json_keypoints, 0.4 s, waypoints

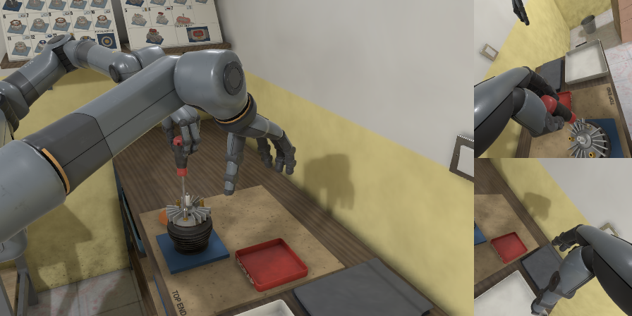R 514 -335 418, 0 1 -100, 94 35 0, 96, tips 17 -13 122, 29 106 123, 6 107 125, -18 107 121. L 488 -15 349, 0 1 -100, -40 91 1, 25, tips 16 -26 123, 25 -69 125, 6 -66 124, -13 -40 62. Base. Camera 222 -862 738, 40 81 -43, 89 -45 -2
{"right": {"points": [513.9, -335.8, 538.0, 459.8, -355.5, 417.7, 568.4, -314.7, 418.2], "thumb": [16.9, -12.8, 121.9], "index": [29.1, 106.0, 123.5], "middle": [5.6, 107.1, 124.6], "ring": [-18.0, 106.9, 121.1]}, "left": {"points": [488.2, -16.1, 468.7, 478.7, 5.4, 348.8, 497.0, -36.0, 348.5], "thumb": [16.3, -25.5, 123.3], "index": [25.5, -68.6, 124.7], "middle": [5.6, -66.1, 124.2], "ring": [-13.2, -40.4, 61.8]}, "base": [0.0, 0.0, 0.000]}

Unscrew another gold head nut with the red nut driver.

{"right": {"points": [514.3, -335.8, 537.6, 460.3, -355.5, 417.4, 568.8, -314.7, 417.8], "thumb": [16.8, -12.7, 121.9], "index": [29.1, 105.9, 123.5], "middle": [5.6, 107.0, 124.6], "ring": [-18.0, 106.8, 121.1]}, "left": {"points": [488.7, -16.8, 468.6, 473.9, -10.8, 348.7, 502.7, -21.5, 348.5], "thumb": [18.3, -40.5, 119.6], "index": [24.5, -59.7, 122.6], "middle": [5.6, -60.0, 122.1], "ring": [-13.2, -41.4, 57.5]}}
